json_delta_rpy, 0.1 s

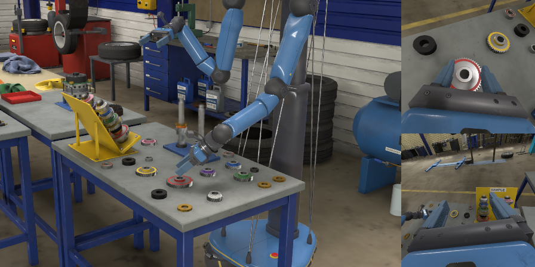R 459 -356 494, 91 28 -31, 30 -95 0, 94. L 631 114 61, 58 -47 -67, -62 -79 2, 61. Base. Camera 1770 1694 815, -59 -75 -30, -79 62 1

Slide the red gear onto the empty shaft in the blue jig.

{"left": {"position": {"x": 0.5, "y": 0.7, "z": -3.1}}}
